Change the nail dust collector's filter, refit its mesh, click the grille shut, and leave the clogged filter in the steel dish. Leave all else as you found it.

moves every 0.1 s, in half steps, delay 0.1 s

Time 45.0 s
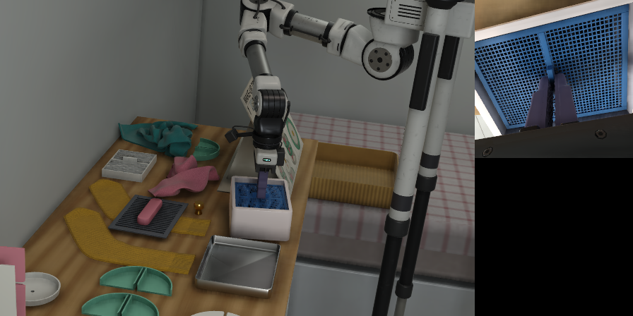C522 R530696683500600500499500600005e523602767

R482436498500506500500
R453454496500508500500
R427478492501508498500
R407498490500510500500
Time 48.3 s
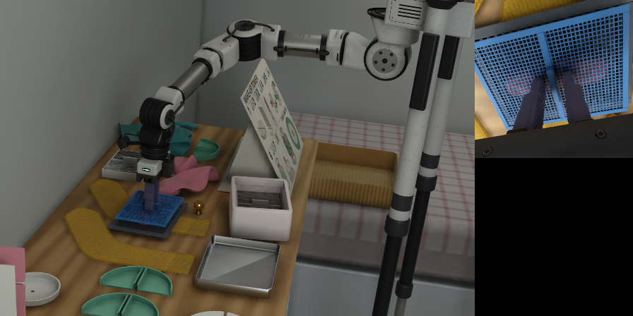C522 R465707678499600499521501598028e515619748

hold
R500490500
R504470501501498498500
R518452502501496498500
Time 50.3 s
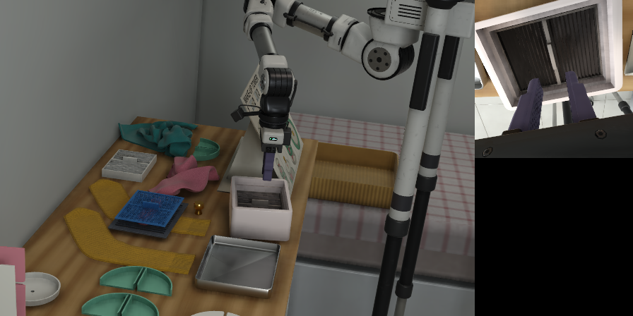C522 R534685683499600500499500600028e525596768

hold
hold
hold
R494514498
R490532499
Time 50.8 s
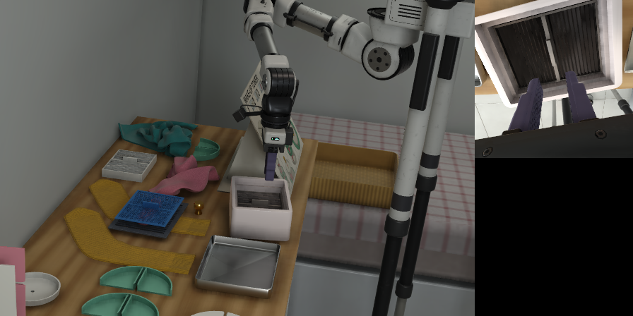C522 R534685683500600500499500600028e525597768

R485548500
R483554501
R487552500
R494544500
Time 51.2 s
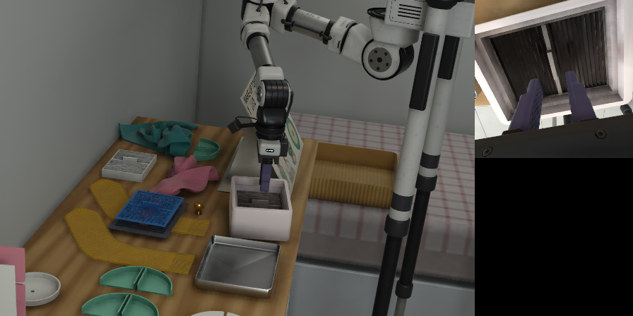C522 R531695683500600500499500600028e523603766

R498538499
R498532499
R500520500
hold
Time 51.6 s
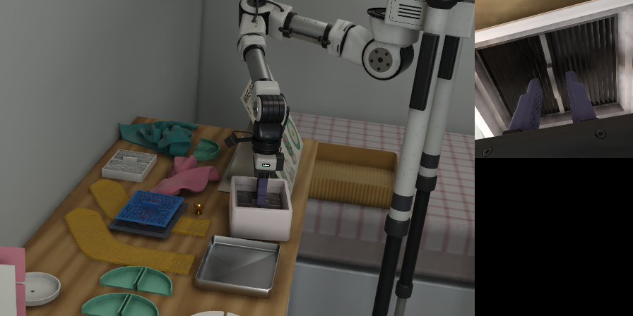C522 R530702683500600500499500600028e521607765

hold
hold
R500500500500500500472
hold
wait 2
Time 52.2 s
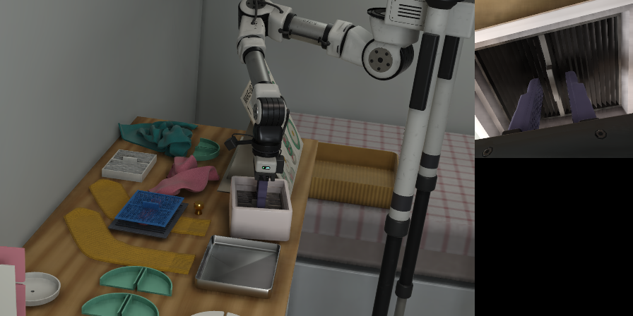C522 R530703683500600500499500600028e521607765

hold
hold
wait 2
R500496500
R500480500
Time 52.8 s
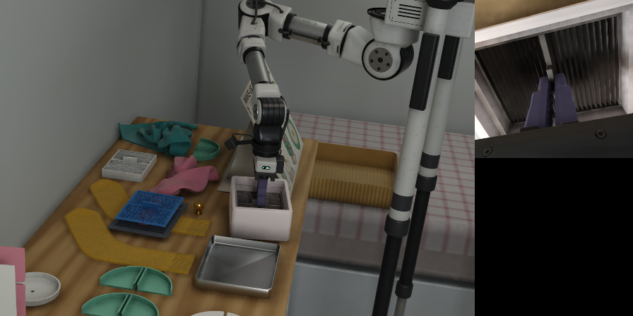C522 R530703683500600500499500600005e521607765

R500458500
R500440500
R498428499
R500424494500502500500
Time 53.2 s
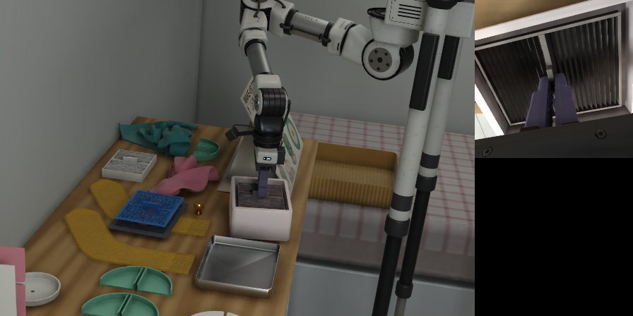C522 R530693683500600500499500600005e523600767

R498428485500504500500
R493450462500504500500
R487474435500506500500
R483498413500506500500
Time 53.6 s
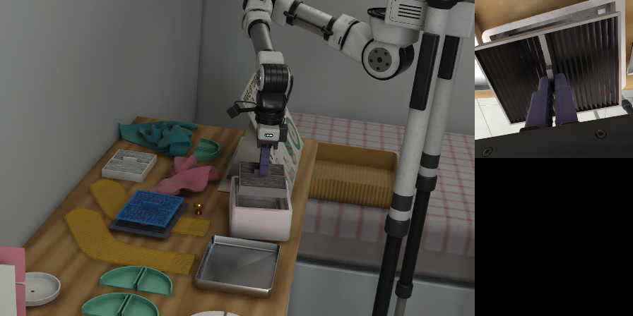C522 R529681678500600500502500600005e522595761

R481510400500506500500
R482516396500506500500
R482516396498506499500
R480516395497506501500
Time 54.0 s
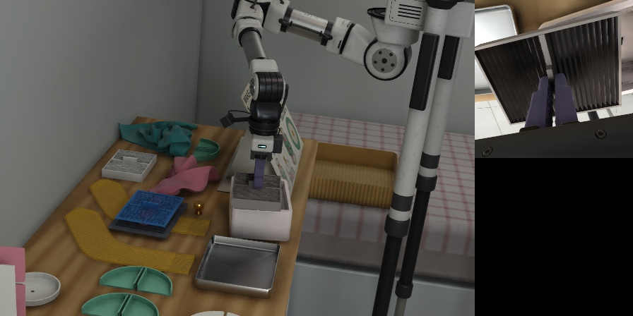C522 R525683658500600501507499600005e515599741

R480516395499508502500
R480522397500508500500
R480530402498506499500
R483544415497506501500
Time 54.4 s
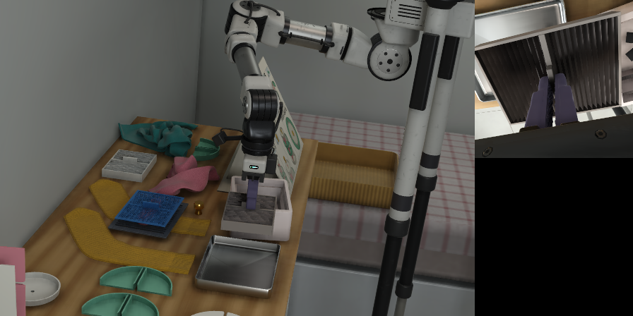C522 R521687636501600501512499599005e514606720

R487556433499506502500
R492556460
R495546482497502501500
R497528497497502501500
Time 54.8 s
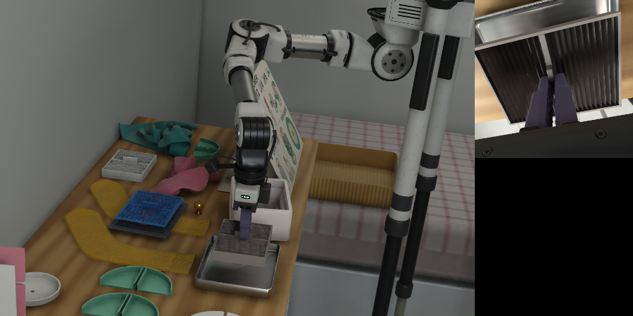C522 R518697624500600501515499599005e514613710

hold
R500500500
hold
hold
hold
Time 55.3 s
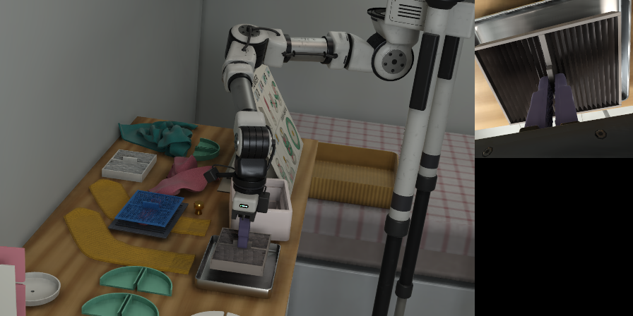C522 R518700624500600500516500599005e514614710

R502514501
R504528501
R504536501
R502532501
R500528500
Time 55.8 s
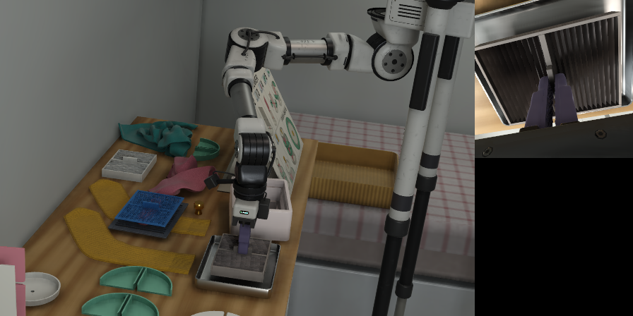C522 R519705624500600500516500599005e514617709

R500522500
R500512500
hold
hold
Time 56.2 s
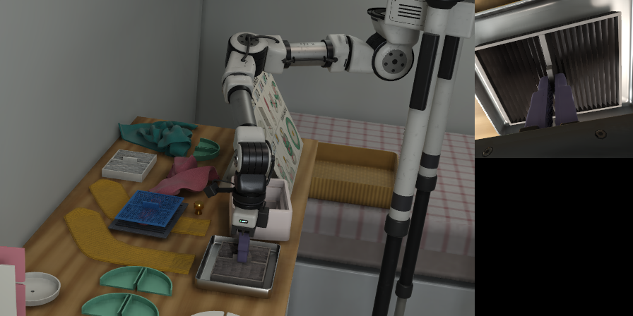C522 R519708624500600500516500599005e515618708

R499504502500500500523
hold
hold
hold
hold
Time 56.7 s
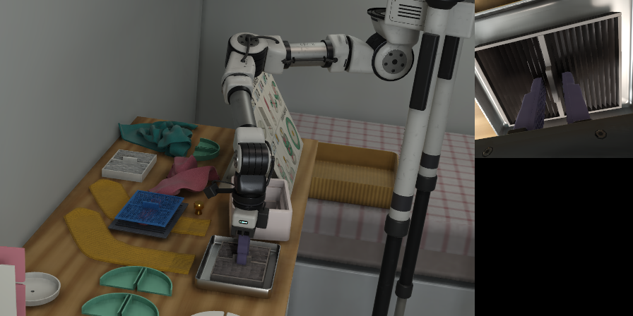C522 R519709624500600500516500599028e515619709

hold
R500486500
R500466500
R494444513
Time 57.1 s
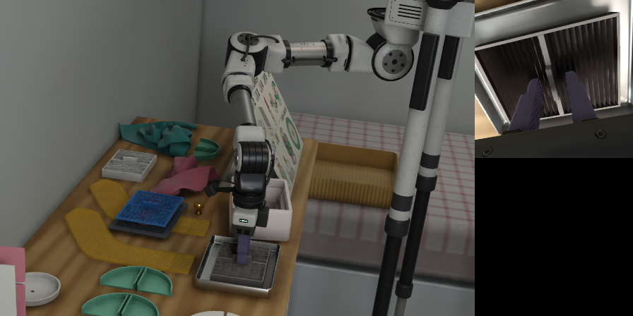C522 R519706624500600500516500599028e514617709

R481432534
R464434560
R452450581
R444466593
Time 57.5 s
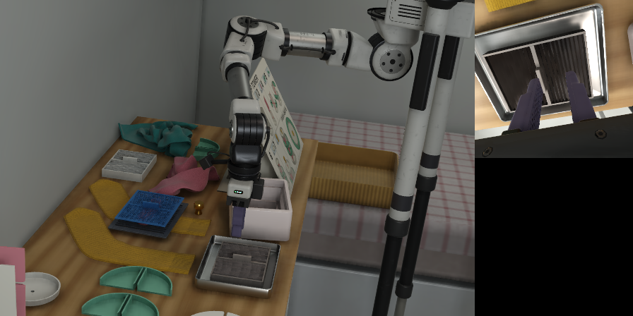C522 R512693636499600500516501599028e513609722

R442478599
R442486599
R441496601
R441502601
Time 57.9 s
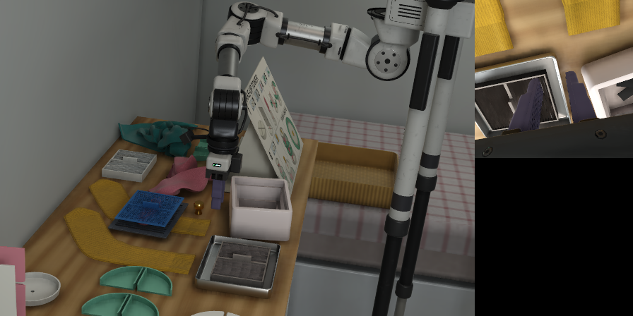C522 R501690656500600499516501599028e514605742

R441504603
R441504601
R441506601502502501500
R441506601
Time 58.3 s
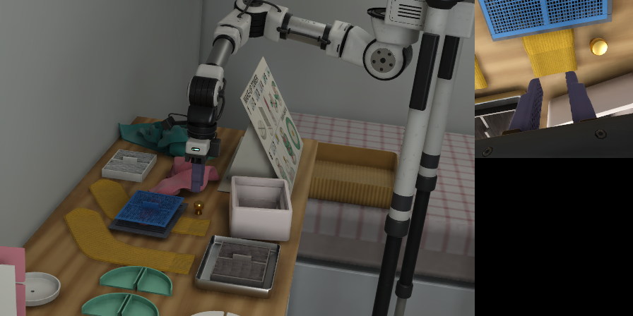C522 R489691677500600500516500599028e519605758

R439504602
R441504601
R441506601
R441506601
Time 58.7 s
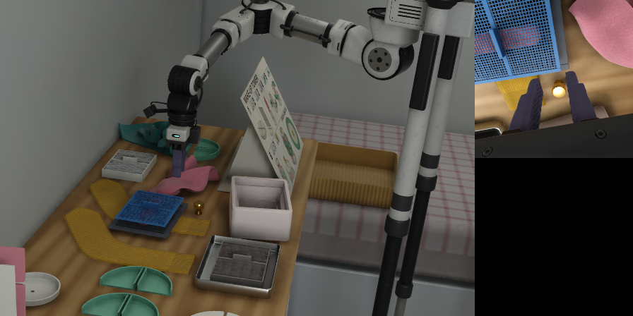C522 R477692699500600500516500599028e524606770

R441504603
R441504601
R441504601
R441506601
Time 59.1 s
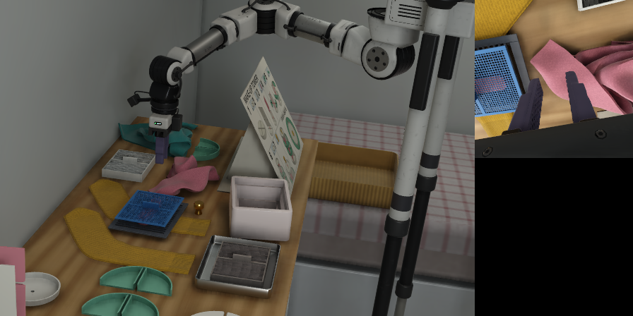C522 R465693720500600500516500599028e529608778

R441506601
R442504599
R442502599
R450504585
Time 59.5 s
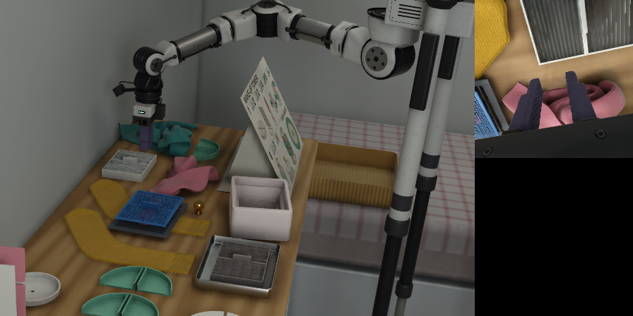C522 R453694741500600499516500599028e530612781

R463504564
R477502539
hold
R497500503
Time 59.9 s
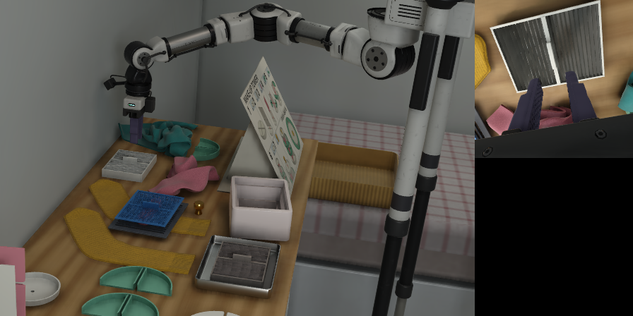C522 R448694750500600499516501599028e530614781

R500500500
hold
R496510499
R489530501502502501500
R485546500
